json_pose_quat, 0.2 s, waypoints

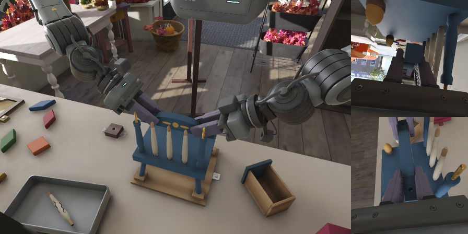R 450 -51 200, 0 82 -57, 100 0 0, 24. L 450 65 200, 0 -82 -57, 100 0 1, 24. Base. Camera 830 139 587, -69 -25 -68, -33 94 -1
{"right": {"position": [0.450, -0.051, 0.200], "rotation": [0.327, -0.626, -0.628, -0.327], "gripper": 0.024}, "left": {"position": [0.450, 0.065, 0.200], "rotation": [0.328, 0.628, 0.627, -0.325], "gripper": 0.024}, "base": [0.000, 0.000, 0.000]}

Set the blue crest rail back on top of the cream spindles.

{"right": {"position": [0.453, -0.050, 0.250], "rotation": [0.328, -0.624, -0.630, -0.326], "gripper": 0.000}, "left": {"position": [0.452, 0.065, 0.250], "rotation": [0.330, 0.625, 0.629, -0.325], "gripper": 0.000}}
